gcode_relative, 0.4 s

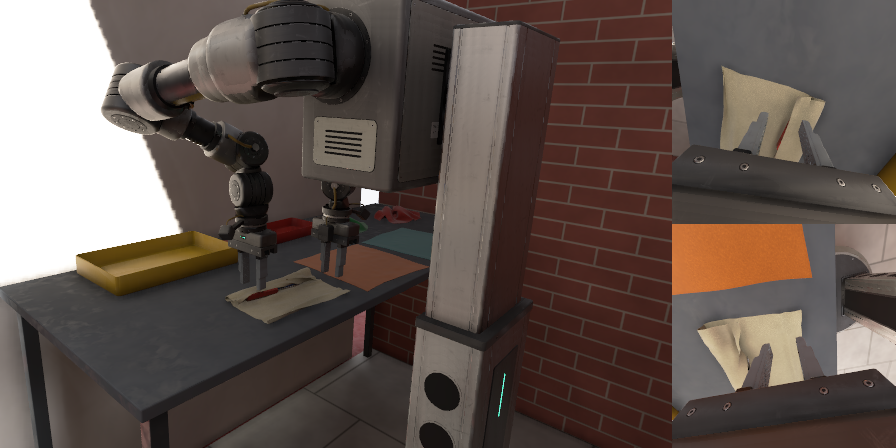R 289 -103 62, 0 6 -100, -100 0 0, 34. L 368 76 58, -1 -2 -100, 100 1 -1, 44. Base. Camera -392 718 448, 62 -75 -25, -76 -64 4

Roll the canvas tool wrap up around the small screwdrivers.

T2 G91 G1 X24.5 Y-4.0 Z-18.8 A0.7 B0.0 C-0.1 S43.8
